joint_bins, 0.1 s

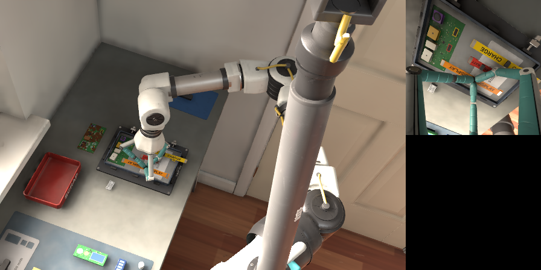R joints 105 38 -101 100 -83 77 27, 530 -64 772, -4 11 -99, -84 -54 -3, 6, tips 0 -6 164, 8 6 165, -9 6 165. Torso joints 208. Camera -29 344 2037, 37 -42 -83, -62 -77 11

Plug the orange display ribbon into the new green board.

129 128 129 129 129 129 128 0 128 128 128 128 128 128 128 128 128 128
